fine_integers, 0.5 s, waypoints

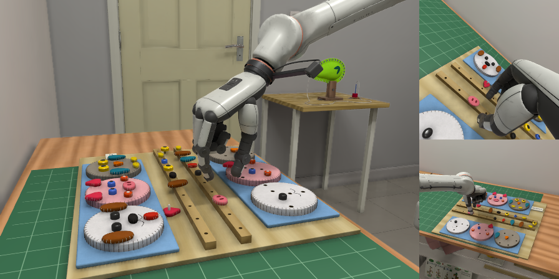R 679 -123 80, 5 1 -100, 99 16 5, 22, tips 21 36 177, 22 98 178, 9 62 105, -14 57 93, -31 55 85. Base. Camera 909 497 321, -30 -92 -26, -95 31 1
67902,-12291,7990,20079,23722,593,2239,2089,3599,17672,2158,9758,17822,894,6179,10486,-1388,5740,9333,-3058,5504,8461,0,0,0

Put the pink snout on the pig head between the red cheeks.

69363,-9776,7038,19772,23829,849,2239,2105,3614,17672,2143,9678,17810,840,6196,10438,-1395,5769,9268,-3029,5500,8468,-2,0,1
